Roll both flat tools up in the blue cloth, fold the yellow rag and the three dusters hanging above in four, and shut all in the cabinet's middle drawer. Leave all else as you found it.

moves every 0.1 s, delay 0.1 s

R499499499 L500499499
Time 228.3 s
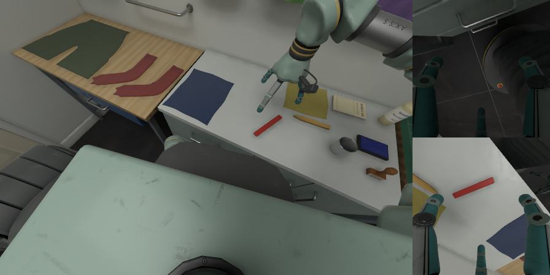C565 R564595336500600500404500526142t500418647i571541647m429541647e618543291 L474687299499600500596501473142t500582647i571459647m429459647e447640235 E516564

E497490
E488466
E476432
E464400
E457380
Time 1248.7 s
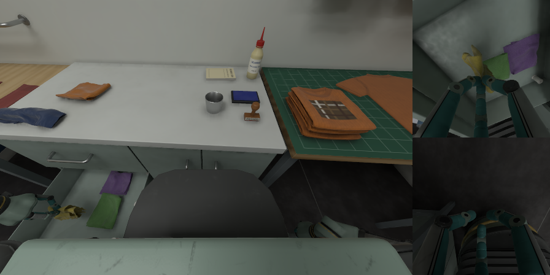C553 R606699259500600500451500413024t500480647i518510646m483510647e641586232 L349657274517598510499490600000t500510647i505496648m495496648e357551220 E500552

L482514494500504501500
L485511495500503501500
L489508496
L493505497500501501500
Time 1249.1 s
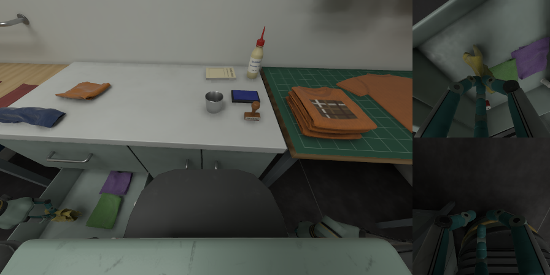C551 R606695261500600500451500413024t500480647i518510646m483510647e642582234 L344657275516598509503491600000t500510647i505496648m495496648e357549225 E500552

L496502498
hold
hold
hold
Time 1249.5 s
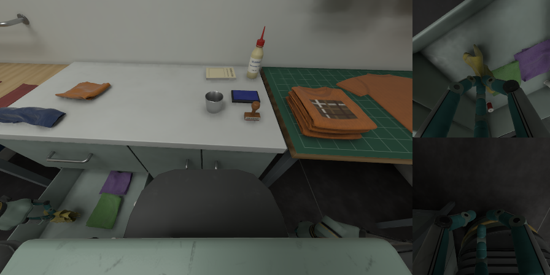C551 R606695261500600500451500413024t500480647i518510646m483510647e642582234 L342658274516598509504491599000t500510647i505496648m495496648e357549227 E500552

hold
hold
hold
L502498500
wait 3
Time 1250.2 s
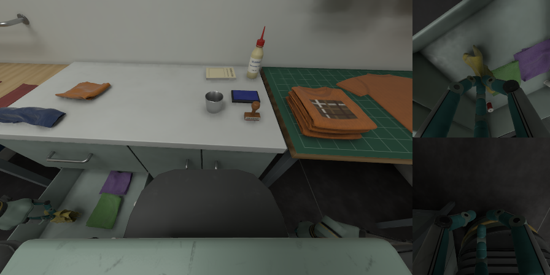C551 R606695261500600500451500413024t500480647i518510646m483510647e642582234 L342658274516598509504491599000t500510647i505496648m495496648e357549227 E500552

hold
hold
hold
L500501501
L500504503499501500500
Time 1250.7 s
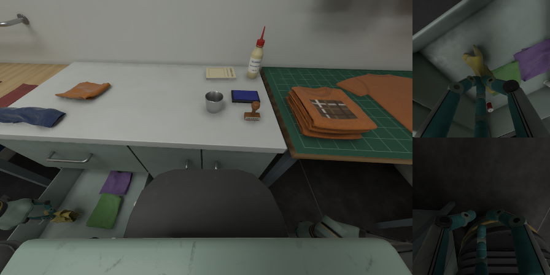C551 R606695261500600500451500413024t500480647i518510646m483510647e642582234 L342658275516598509504491599000t500510647i505496648m495496648e357549227 E500552

L499508506499501501500
L499511509
L499512512499500502500
L500511515
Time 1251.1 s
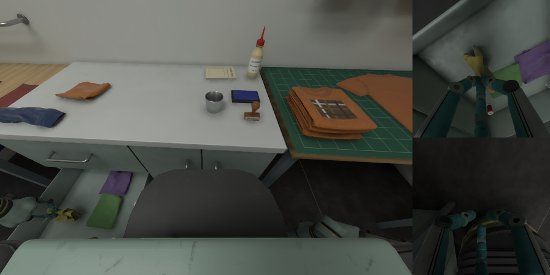C551 R606695261500600500451500413024t500480647i518510646m483510647e642582234 L342662277515599507505492600000t500510647i505496648m495496648e356551231 E500552

L500508518
L500506521501500501500
L500504522502500501500
L501503523
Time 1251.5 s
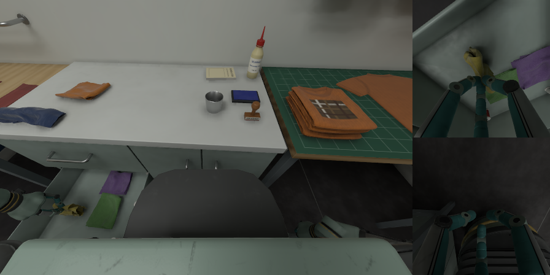C551 R606695261500600500451500413024t500480647i518510646m483510647e642582234 L342665284514599508505492600000t500510647i505496648m495496648e356554237 E500552

L501503523502499501500
L501503524502499501500
L501504523504499501500
L501505523506500501500
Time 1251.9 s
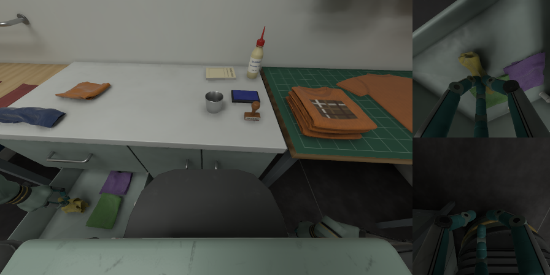C551 R606695261500600500451500413024t500480647i518510646m483510647e642582234 L342666291513599510504489599000t500510647i505496648m495496648e356557242 E500552

L501507521507500501500
L501508521507500501500
L501509520507499501500
L501510520507499501500
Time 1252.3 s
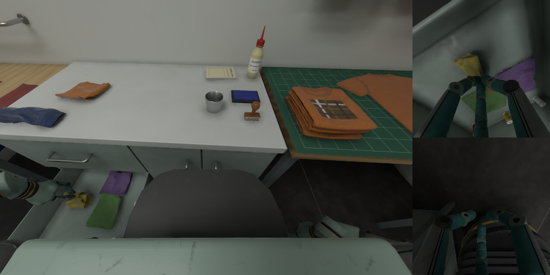C551 R606695261500600500451500413024t500480647i518510646m483510647e642582234 L342669299512598517504482598000t500510647i505496648m495496648e357559246 E500552

L501511519507499501500
L501512518507500501500
L501512518507500501500
L501513517507500501500
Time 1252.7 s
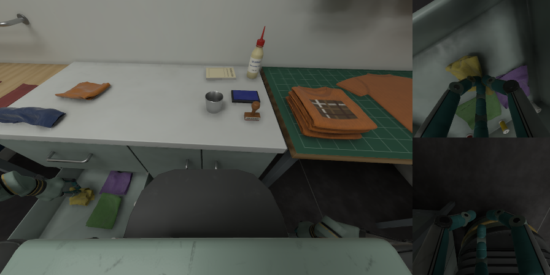C551 R606695261500600500451500413024t500480647i518510646m483510647e642582233 L342673305511596525504475597000t500510647i505496648m495496648e358562250 E500552

L501512515507499501500
L500511512506499501500
L500508509
L500506506503500501500
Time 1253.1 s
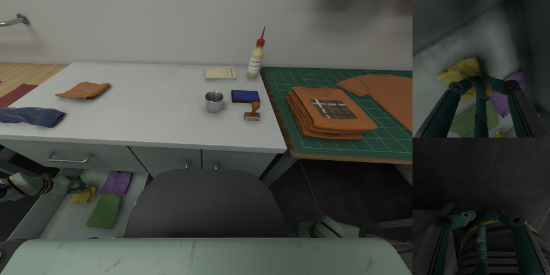C551 R606695261500600500451500413024t500480647i518510646m483510647e642581233 L342677310510595531503469595000t500510647i505496648m495496648e359566253 E500552

hold
hold
hold
hold
L500501502501500500500
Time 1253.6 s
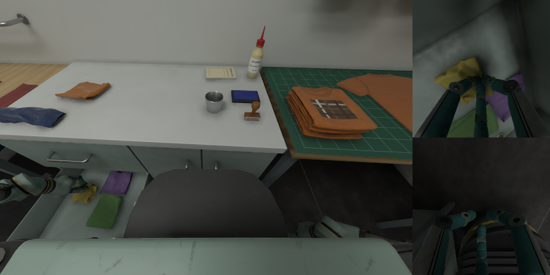C551 R606695261500600500451500413024t500480647i518510646m483510647e642582233 L342678311510594532504467594000t500510647i505496648m495496648e359568253 E500552

L500503505503500500500
L501506509505500500500
L501508512506500500500
L502509514507499500500
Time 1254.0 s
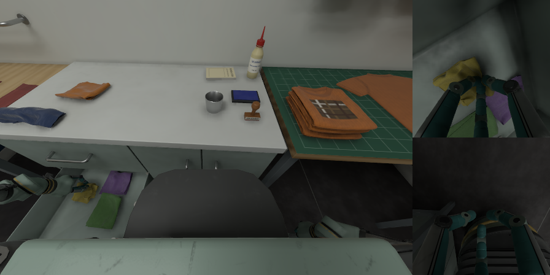C551 R606695261500600500451500413024t500480647i518510646m483510647e642582233 L342680312510593535503464593000t500510647i505496648m495496648e360569254 E500552

L501509515508499501500
L501507515508499501500
L501506515508500501500
L501504515509500501500
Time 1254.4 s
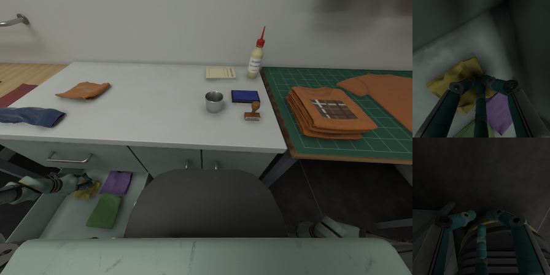C551 R606695261500600500451500413024t500480647i518510646m483510647e642582233 L343683318509590544503456590000t500510647i505496648m495496648e362575255 E500552

L501503515509500501500
L501503515509499500500
L501502516509499500500
L502502516509499500500
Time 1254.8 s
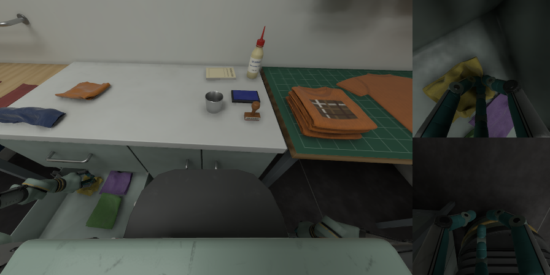C551 R606695261500600500451500413024t500480647i518510646m483510647e642582233 L343685324508585552503448585000t500510647i505496648m495496648e363581255 E500552

L501501515509499501500
L500500512507499501500
L500499508506500500500
hold
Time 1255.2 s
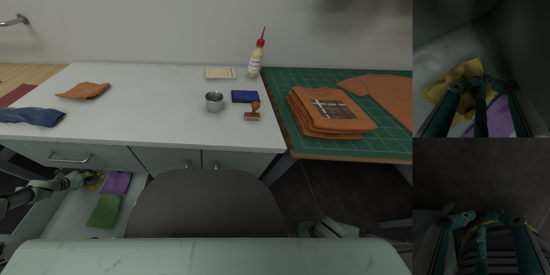C551 R606695261500600500451500413024t500480647i518510646m483510647e642582233 L343685328507581558502441581000t500510647i505496648m495496648e365584254 E500552

L500499502502500500500
L501499501
L501499500
hold
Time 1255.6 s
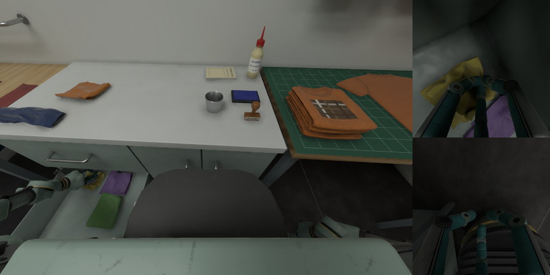C551 R606695261500600500451500413024t500480647i518510646m483510647e642582233 L343685329508579560502439579000t500510647i505496648m495496648e365586254 E500552

hold
Lt500505499i505498500m495498500
hold
Lt500505499i504499500
Lt500506499i501499500m499499499
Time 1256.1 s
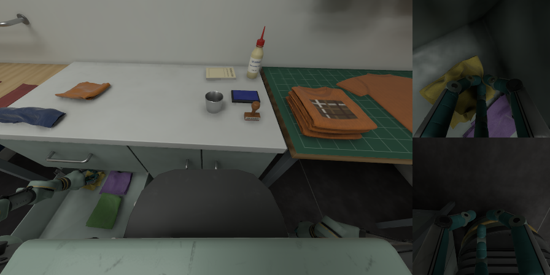C551 R606695261500600500451500413024t500480647i518510646m483510647e642582233 L343685329507579560502439579006t500514646i508495647m492496648e365586254 E500552

Lt500506499
Lt500508500
Lt500510501
Lt500510501
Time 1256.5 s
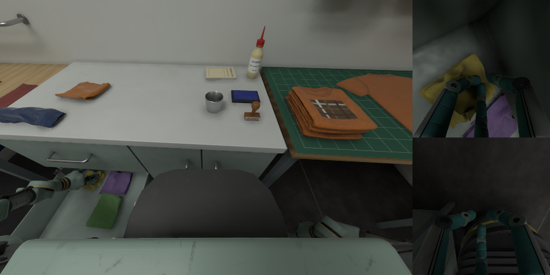C551 R606695261500600500451500413024t500480647i518510646m483510647e642582233 L343685329507579560502439579013t500524646i508495647m491495647e365586254 E500552

Lt500511501
Lt500511501
Lt500510500
hold
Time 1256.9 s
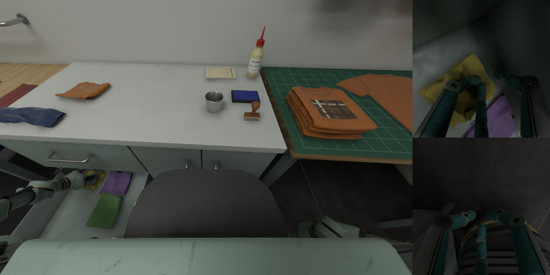C551 R606695261500600500451500413024t500480647i518510646m483510647e642582233 L343685329507579560502439579021t500537647i508495647m491495647e365586254 E500552

hold
hold
L500494497499500500500
L500489494498500500500
L500482488496500500500
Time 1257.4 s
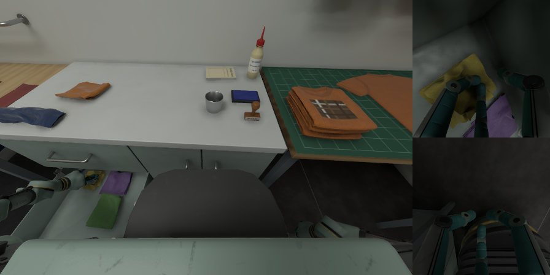C551 R606695261500600500451500413024t500480647i518510646m483510647e642582233 L343685328507580560502440580024t500541647i508495647m491495647e364584253 E500552

L500478484495500500500
L500475480493500499500
L500475478491500498500
L500476476490500497500
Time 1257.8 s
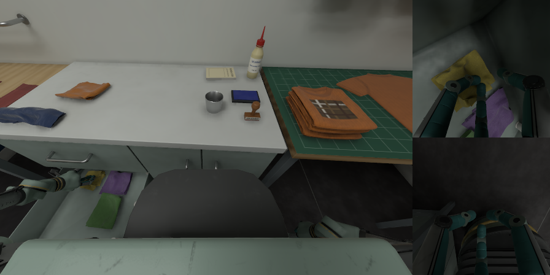C551 R606695261500600500451500413024t500480647i518510646m483510647e642582233 L343678323508583555502445583024t500541647i508495647m491495647e360574251 E500552

L501477475489500497500
L501478473489500497500
L502478473488499497500
L503479472489499497500
